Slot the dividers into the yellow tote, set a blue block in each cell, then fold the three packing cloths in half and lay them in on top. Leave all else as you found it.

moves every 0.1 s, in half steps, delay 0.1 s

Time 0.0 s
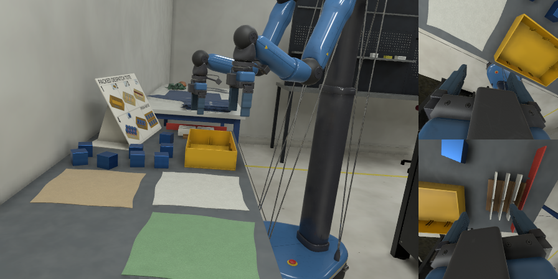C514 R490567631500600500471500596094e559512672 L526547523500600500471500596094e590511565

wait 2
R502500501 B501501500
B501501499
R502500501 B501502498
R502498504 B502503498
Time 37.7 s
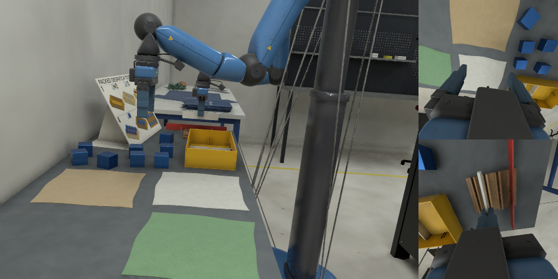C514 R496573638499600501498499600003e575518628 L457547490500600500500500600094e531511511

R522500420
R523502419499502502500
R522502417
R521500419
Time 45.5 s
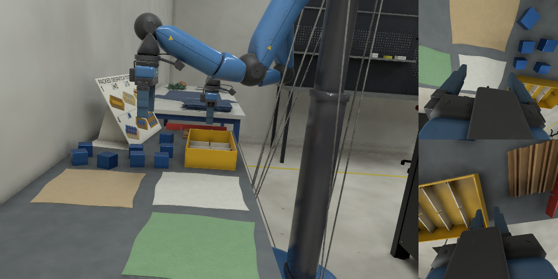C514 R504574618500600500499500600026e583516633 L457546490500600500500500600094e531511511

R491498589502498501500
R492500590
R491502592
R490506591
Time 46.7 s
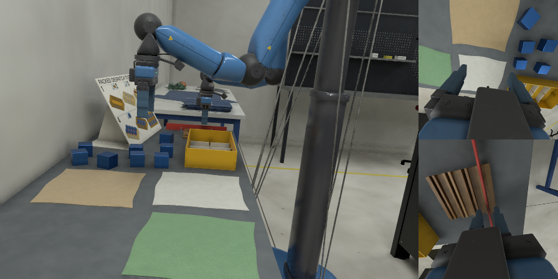C514 R499590663499600500498500600026e570518627 L457546490500600500500500600094e531511511

R501528498
R500512500
hold
hold
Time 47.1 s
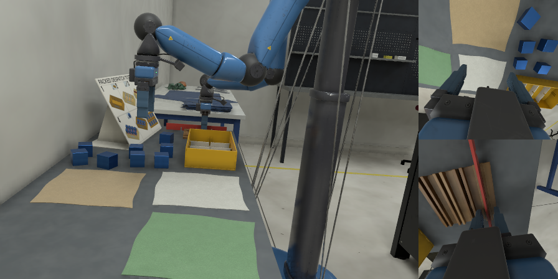C514 R499593663499600500498500600026e569518627 L457546490500600500500500600094e531511511

hold
R501500498500500500474
hold
R500500500
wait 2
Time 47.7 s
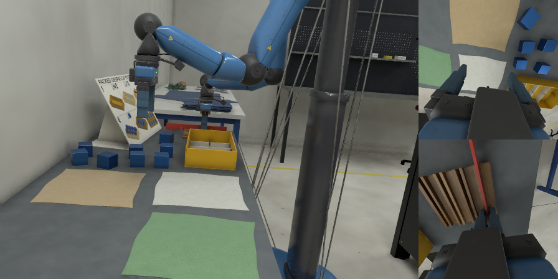C514 R499593663499600500498500600004e569518627 L457546490500600500500500600094e531511511

hold
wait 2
R500490500
R500476500
R501458498500498500500
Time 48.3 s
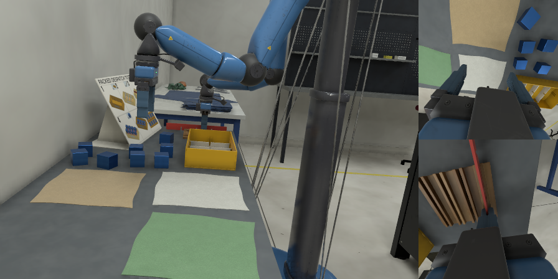C514 R499591663499600500498500600003e570518627 L457547490500600500500500600094e531511511

R502442494501494498500
R506430482500488497500
R506426470498480499500
R507444459498474499500
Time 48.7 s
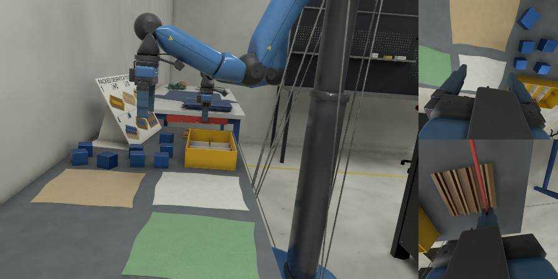C514 R500576660500600500489500599003e573518626 L457547490500600500500500600094e531511511

R507468449500470500500
R506488443500468500500
R506498443498468499500
R504500442498468499500
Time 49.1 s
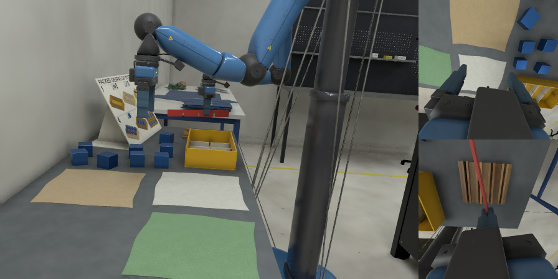C514 R501572649500600501468499595003e578517626 L457547490500600500500500600094e531511511

R506500440500468500500
R506500440499468502500
R504500442497468500500
R504500442498468499500
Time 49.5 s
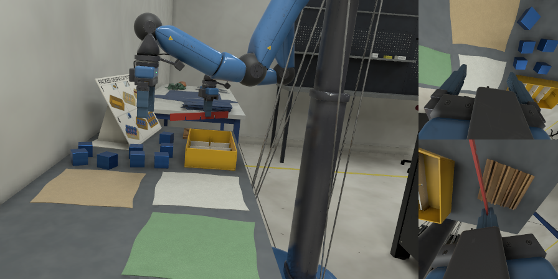C514 R502572636500600501446500584003e582517628 L457546490500600500500500600094e531511511

R506500440500468500500
R506500440499468502500
R506498440497468500500
R504498442498470499500
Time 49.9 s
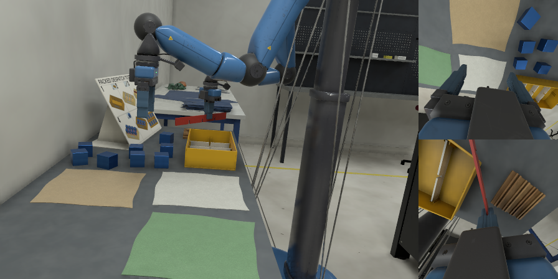C514 R504572621500600500425500566003e583516632 L457546490500600500500500600094e531511511

R503500441500468500500
R504500439500468500500
R506500440498468499500
R504500442498468499500
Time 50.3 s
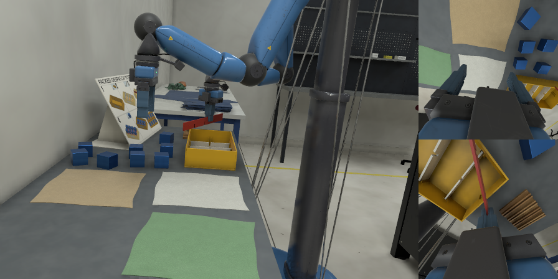C514 R504572610500600501413500549003e580517635 L457546490500600500500500600094e531511511

R504500442498468499500
R506498440498468499500
R506498440499468502500
R506500440499470502500
